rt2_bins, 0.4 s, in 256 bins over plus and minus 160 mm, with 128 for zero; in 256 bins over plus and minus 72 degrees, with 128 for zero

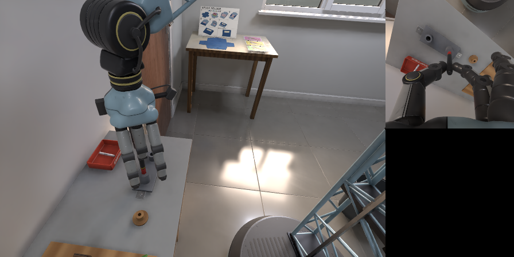R 647 -139 997, 0 0 -100, -34 94 1, 9, tips 0 -17 176, 30 97 176, 0 15 178, -30 95 176. Camera 551 212 1353, -8 -76 -64, -100 7 4

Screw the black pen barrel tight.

0 128 128 128 128 128 144 236 128 122 130 128 129 128 128 136 131 128 128 128
